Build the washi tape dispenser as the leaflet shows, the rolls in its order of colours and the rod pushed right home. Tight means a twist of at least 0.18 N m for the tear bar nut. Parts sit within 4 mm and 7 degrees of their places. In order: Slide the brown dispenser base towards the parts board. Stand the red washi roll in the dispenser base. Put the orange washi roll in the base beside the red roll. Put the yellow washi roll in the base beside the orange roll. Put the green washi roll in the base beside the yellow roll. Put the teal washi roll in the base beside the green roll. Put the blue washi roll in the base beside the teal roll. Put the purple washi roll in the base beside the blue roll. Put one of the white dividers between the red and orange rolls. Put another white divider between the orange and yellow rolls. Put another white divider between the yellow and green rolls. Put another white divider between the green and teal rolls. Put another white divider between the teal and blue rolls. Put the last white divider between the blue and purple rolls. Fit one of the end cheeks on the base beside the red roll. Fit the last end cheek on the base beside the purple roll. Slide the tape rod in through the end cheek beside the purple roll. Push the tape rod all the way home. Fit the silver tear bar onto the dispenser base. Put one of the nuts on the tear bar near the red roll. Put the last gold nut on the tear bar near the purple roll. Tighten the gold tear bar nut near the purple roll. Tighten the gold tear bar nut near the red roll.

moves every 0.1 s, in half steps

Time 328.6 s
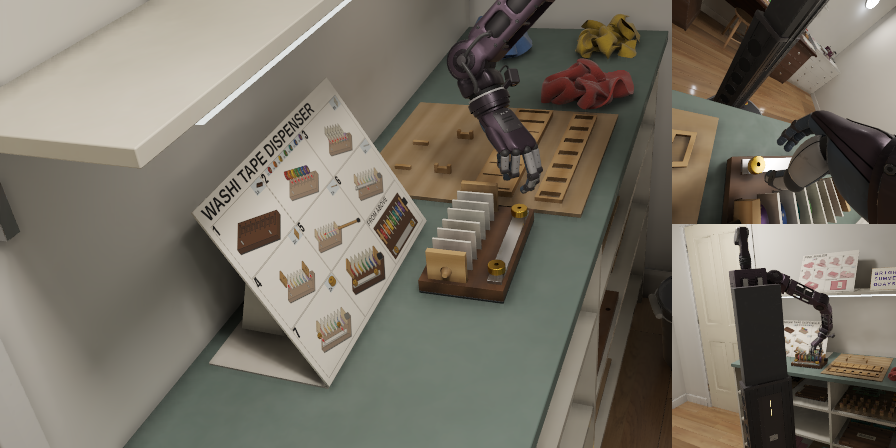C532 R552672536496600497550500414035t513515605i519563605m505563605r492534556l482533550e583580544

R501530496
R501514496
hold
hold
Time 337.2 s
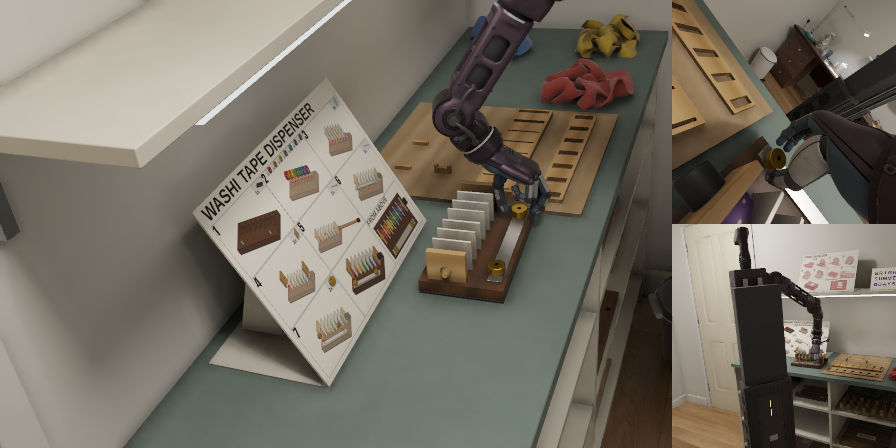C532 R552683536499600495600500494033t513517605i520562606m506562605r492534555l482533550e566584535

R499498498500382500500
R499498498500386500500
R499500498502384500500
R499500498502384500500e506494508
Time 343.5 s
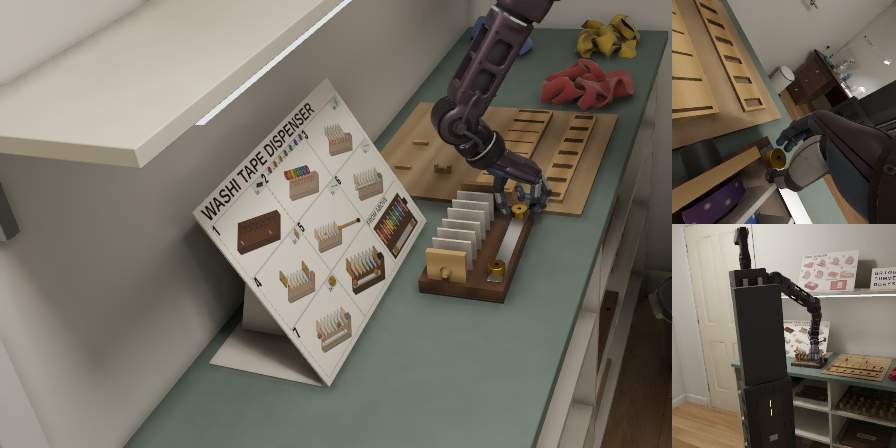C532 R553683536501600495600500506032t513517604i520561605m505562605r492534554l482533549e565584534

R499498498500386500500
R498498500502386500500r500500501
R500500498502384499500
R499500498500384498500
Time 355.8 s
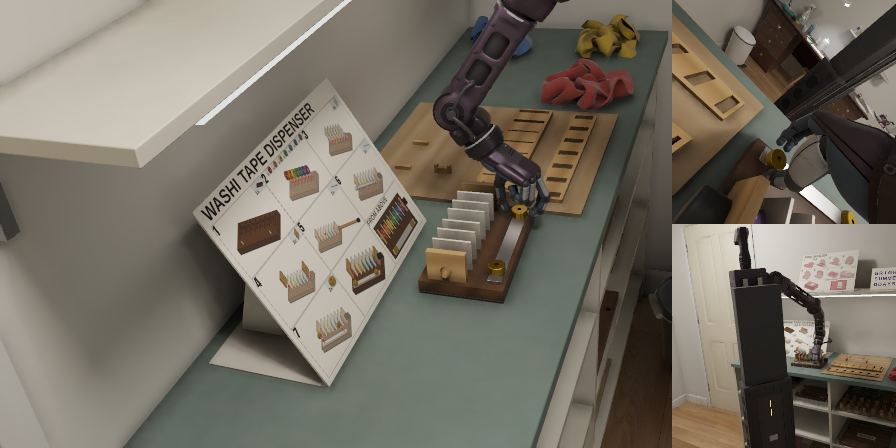C532 R553683536498600495596500471033t512517604i520562606m505562606r492534555l482533550e567585535

R499498498502380500500e484490498
R499500498500382500500
R497500497500384500500
R497498497502384500500i500499500
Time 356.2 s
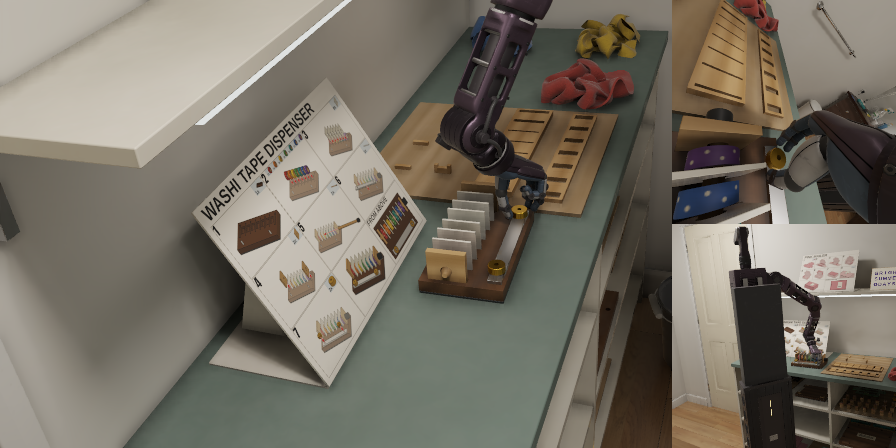C532 R553683536502600495582501557033t512517604i520562606m505562606r492534555l482533550e564582535

R499500498502384500500
R499500498502386500500
R501500496502392500500
R500498498500432500500
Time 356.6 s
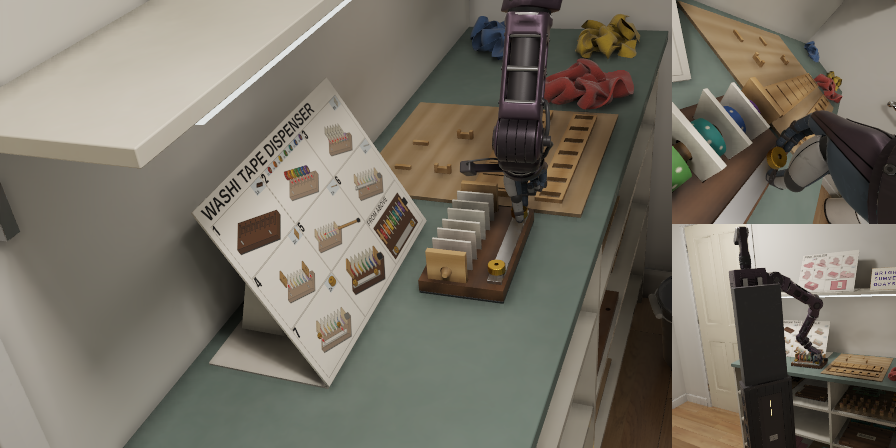C532 R553683535505600500512500599032t512517604i520561606m505562606r492534555l482533550e564580537

hold
hold
hold
R501500496502500500500
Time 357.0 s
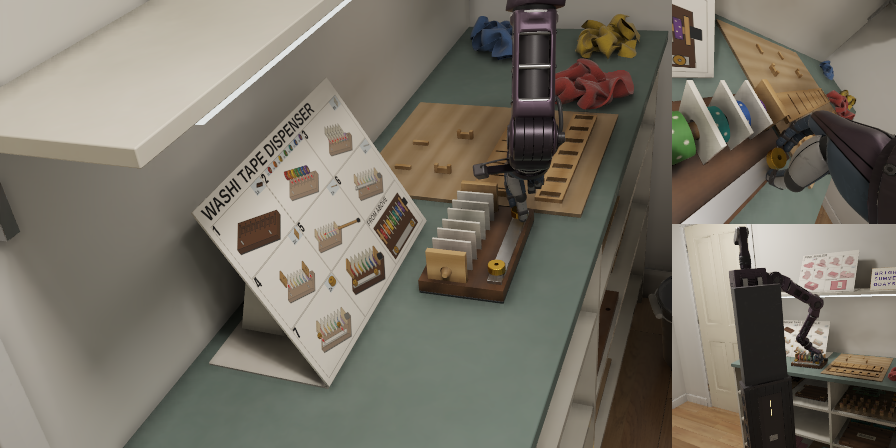C532 R552683536505600500501500600032t512517604i520561606m505562606r492534555l482533550e564580537

hold
hold
hold
hold
hold
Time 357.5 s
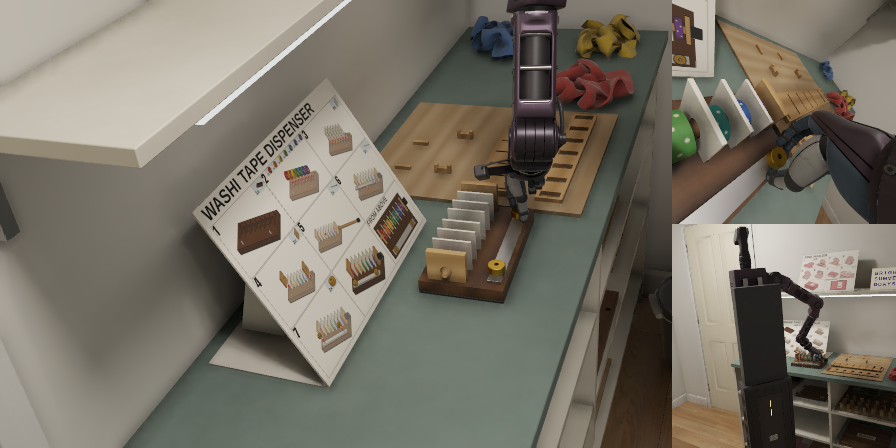C532 R553683535505600500501500600032t512517604i520561606m505562606r492534555l482533550e565580537

R498498500498504500500t500504501i500494500m500494500
R498498501498510500500
R498500500500512500500t500505500i500494500m500494500
R499500498500512500500t500506500i500496500m500495500
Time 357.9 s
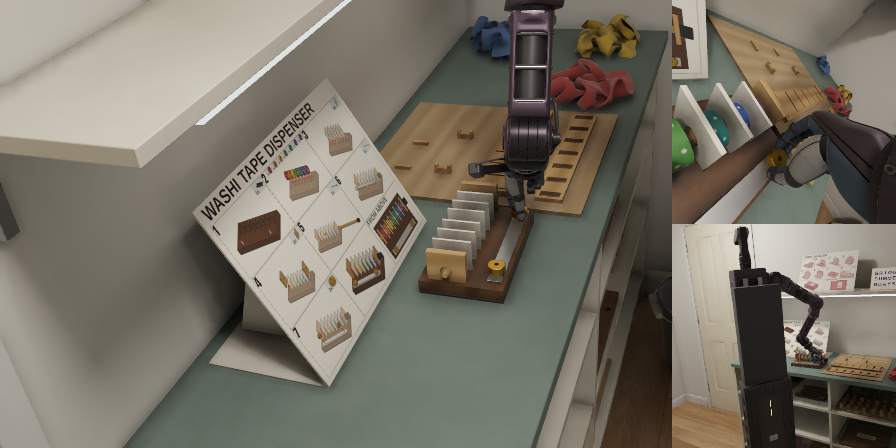C532 R552683536505600499508500600022t512521605i520555606m505556606r492534555l482533550e564580537

R500498498500522500500t501506499i500497499m500497499
R500498498500538500500t501511497i499494498m500495497r499500498l500500498
R500500498500570500500t502516495i499492497m500492496
R500500500500600500500r500500497
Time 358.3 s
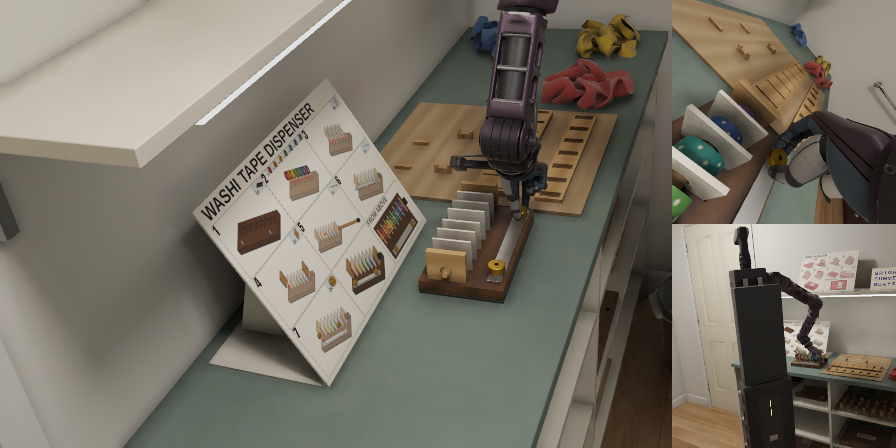C532 R552683536504600497546501589019t511523604i520554605m506555605r491534553l482533549e564581536

R500498498500614500500t503515496i499492498l501500498
R502498499500616500500m499492497r500500498
R502498499500616500500i498492498r500500498l501500498
R500498498500614500500
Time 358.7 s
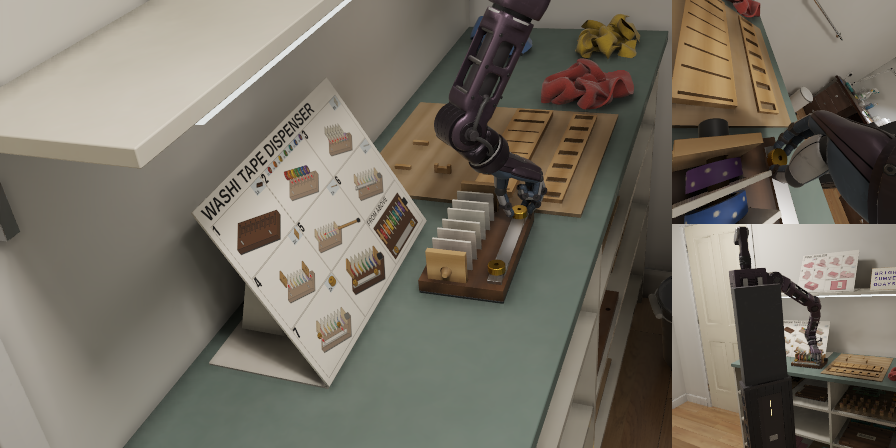C532 R552683536501600495598500522019t512523605i520554605m505555605r492534551l483533546e564583534

R501498496498616500500r500500498l500500498
R501498496498616500500
R501498496500614500500r500500498l500500498
R501498496500614500500
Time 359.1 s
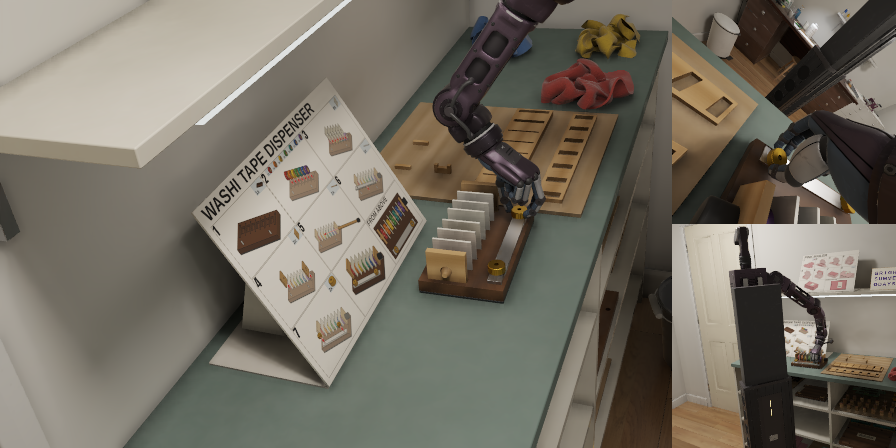C532 R552683536497600496580500440019t512524605i520554606m505555605r492534549l482533544e568586534

R501498496500616502500
R501498496500614502500e561500528
R499498496500612500500t502515495i498491497m500493498r500501499l500501499
R499498496498608500500
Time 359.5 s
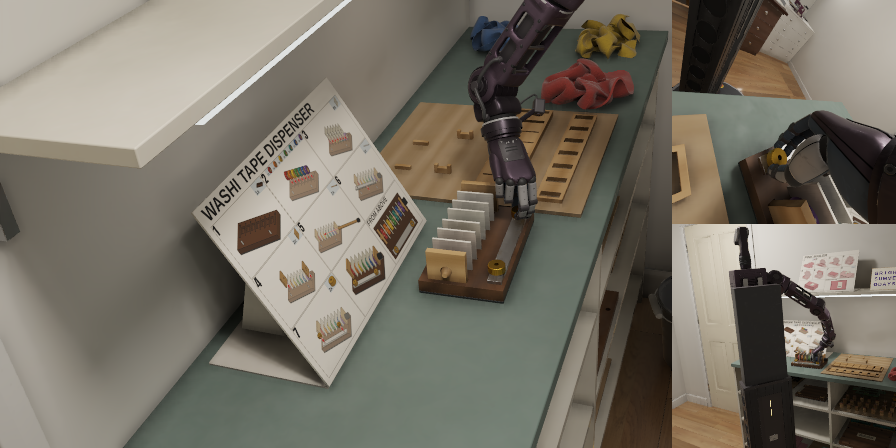C532 R552683536496600500507500400019t513523605i520554605m505555605r492534548l482533543e580585540

R499498496500604502500
R499498496500602502500
R499498496500600500500r499501499l500501500
R499498496500592500500
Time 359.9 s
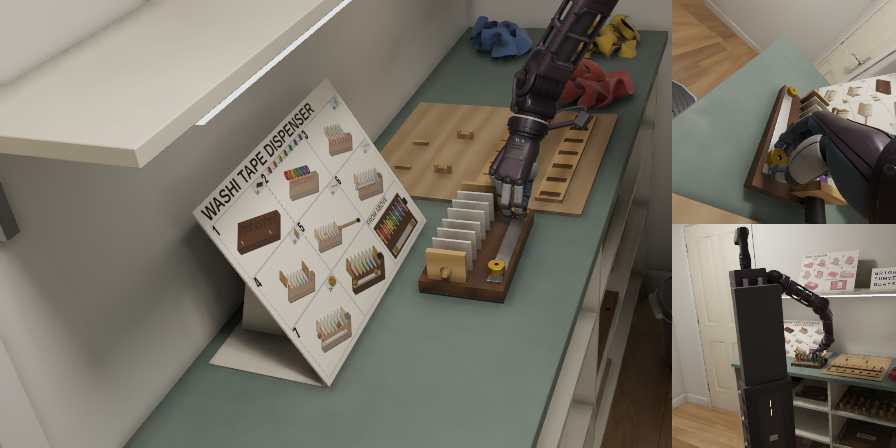C532 R553683536497600503436500424019t513523604i520554605m505554605r492535547l482534543e596582544

R499498498500558500500
hold
R499498498501502502500
hold
